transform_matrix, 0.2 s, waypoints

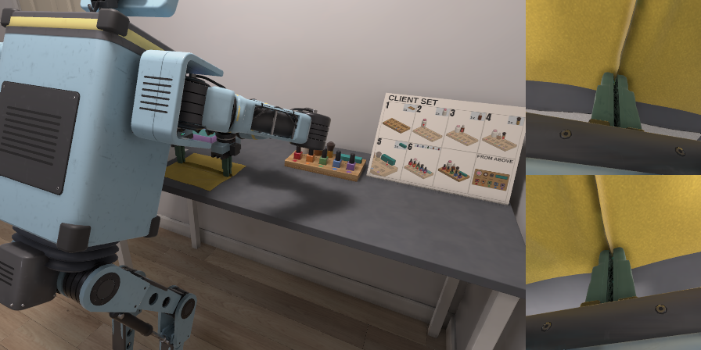R 371 -151 814, 0 1 -100, 100 -6 0, 3. L 387 62 814, 1 -1 -100, -100 6 -1, 2. Base. Camera -487 -688 1314, 81 38 -45, 43 -90 1
right matrix: 0.065 0.998 -0.004 0.371 0.998 -0.065 0.008 -0.151 0.008 -0.004 -1.000 0.814; gripper: 0.003
left matrix: -0.065 -0.998 0.006 0.387 -0.998 0.065 -0.005 0.062 0.005 -0.007 -1.000 0.814; gripper: 0.002
base: 0.000 0.000 0.000

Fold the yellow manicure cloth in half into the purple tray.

right matrix: 0.056 0.998 -0.001 0.371 0.998 -0.056 0.003 -0.151 0.003 -0.001 -1.000 0.815; gripper: 0.000
left matrix: -0.057 -0.998 0.008 0.387 -0.998 0.057 -0.001 0.063 0.000 -0.008 -1.000 0.815; gripper: 0.000
base: 0.001 0.000 0.000
